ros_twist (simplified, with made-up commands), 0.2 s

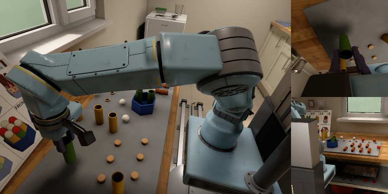R 528 352 133, 1 0 -100, 0 -100 0, 29. Base. Camera 290 569 495, 15 -80 -59, -97 -24 8

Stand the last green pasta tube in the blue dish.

twist: {linear: {x: -0.053, y: -0.127, z: 0.169}, angular: {x: 0.00, y: 0.00, z: 0.00}}
gripper: {position: 0.027}
cmd_vel: {linear: {x: 0.000, y: 0.000}, angular: {z: 0.00}}
